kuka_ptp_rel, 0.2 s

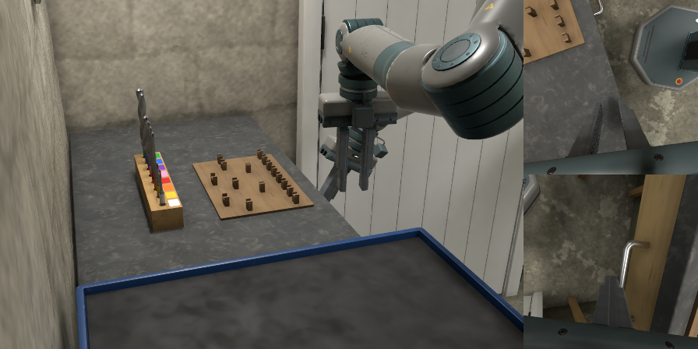R joints 6 15 -46 90 5 -55 -70, 488 -39 712, 43 24 -87, 77 41 49, 0. L joints 36 50 -69 126 51 -90 -2, 403 241 913, 0 -1 -100, -95 -32 0, 29. Torso joints 910. Camera 366 1246 1378, 18 -89 -41, -98 -20 -1

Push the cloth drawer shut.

R: PTP_REL {A1 -0.05, A2 0.09, A3 -0.09, A4 0.01, A5 -0.10, A6 0.32, A7 -0.09}
